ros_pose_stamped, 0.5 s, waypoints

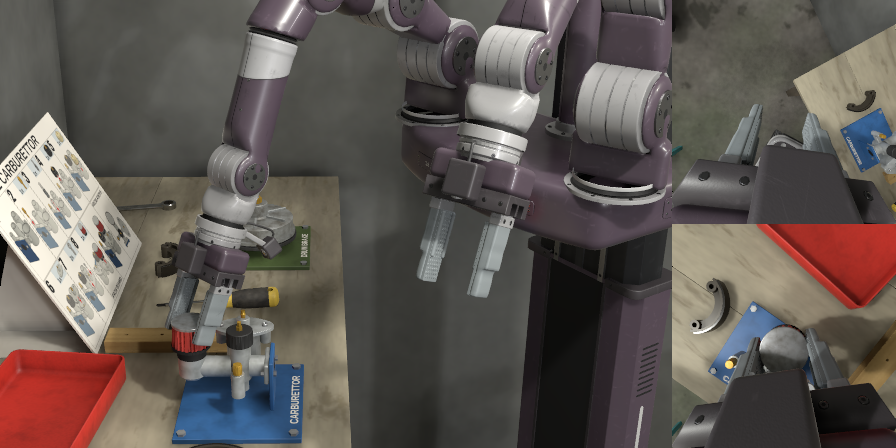R 557 -81 941, 41 9 -91, 22 -98 0, 50. L 443 325 1153, 39 14 -91, 33 -94 0, 49. Base. Camera 1028 1010 1583, -50 -77 -39, -84 54 0
right_pose: {position: {x: 0.5566, y: -0.0807, z: 0.9405}, orientation: {x: -0.971, y: -0.107, z: -0.213, w: 0.022}}
right_gripper: {position: 0.0501}
left_pose: {position: {x: 0.4430, y: 0.3246, z: 1.1528}, orientation: {x: -0.963, y: -0.167, z: -0.210, w: 0.034}}
left_gripper: {position: 0.0491}
base: {forward: 0.0000, left: 0.0000, turn_left: 0.000}

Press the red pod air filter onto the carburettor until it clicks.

right_pose: {position: {x: 0.5556, y: -0.0811, z: 0.9459}, orientation: {x: -0.971, y: -0.107, z: -0.213, w: 0.021}}
right_gripper: {position: 0.0681}
left_pose: {position: {x: 0.4421, y: 0.3239, z: 1.1531}, orientation: {x: -0.963, y: -0.166, z: -0.211, w: 0.035}}
base: {forward: -0.0002, left: 0.0000, turn_left: 0.000}
